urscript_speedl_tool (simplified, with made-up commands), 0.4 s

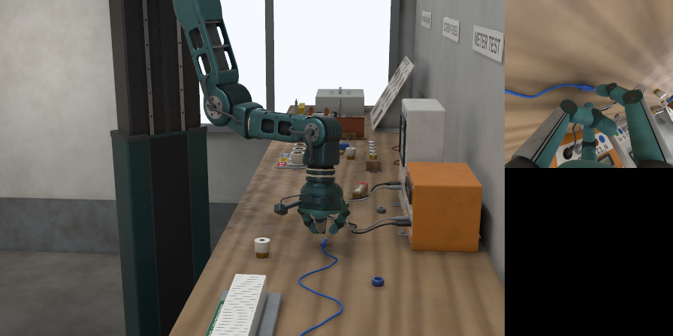R 146 512 1385, 10 87 49, 18 -50 85, 32, tips 0 29 106, 18 11 153, -19 11 152. Base. Camera 1398, 0 25 97, 100 2 0

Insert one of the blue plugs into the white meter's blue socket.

speedl(in_tool([-0.001, -0.024, 0.047, 0.00, 0.00, 0.00]), a=5)
rq_move(199)
set_thumb([0.000, 0.000, 0.000])
set_index([0.000, 0.000, 0.000])
set_middle([0.000, 0.000, 0.000])
set_base([0.000, 0.000, 0.000])
